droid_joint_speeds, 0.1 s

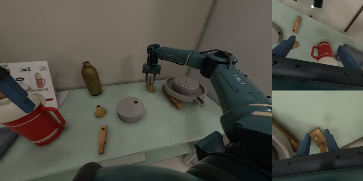R joints 98 46 -99 67 -82 90 -123, 563 -348 915, -1 1 -100, 59 80 0, 36. L joints 114 45 -67 116 -54 115 -97, 309 170 1125, 0 0 -100, 0 100 0, 110. Torso joints 318. Base. Head -24 38. Camera 108 -36 1259, 72 -32 -62, -41 -91 0

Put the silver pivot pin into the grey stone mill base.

[-0.17, -0.11, 0.02, -0.52, 0.03, -0.14, -0.22, 0.67, 0.00, 0.00, 0.00, 0.01, 0.01, 0.00, 0.01, 0.00, 0.000, 0.000, 0.000, 0.00, 0.00, 0.00]
